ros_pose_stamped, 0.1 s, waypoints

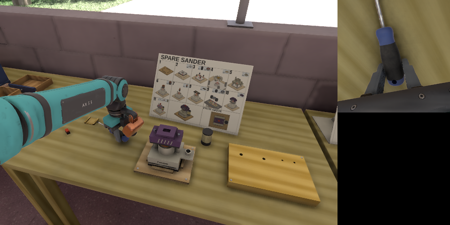R 597 94 868, 0 0 -100, 98 -22 0, 33. Camera 138 -316 1434, 73 32 -60, 41 -91 1
pose: {position: {x: 0.5972, y: 0.0936, z: 0.8681}, orientation: {x: 0.780, y: 0.626, z: -0.001, w: 0.002}}
gripper: {position: 0.0329}

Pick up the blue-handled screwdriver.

pose: {position: {x: 0.6256, y: 0.0477, z: 0.9395}, orientation: {x: 0.720, y: 0.693, z: 0.024, w: 0.018}}
gripper: {position: 0.0303}
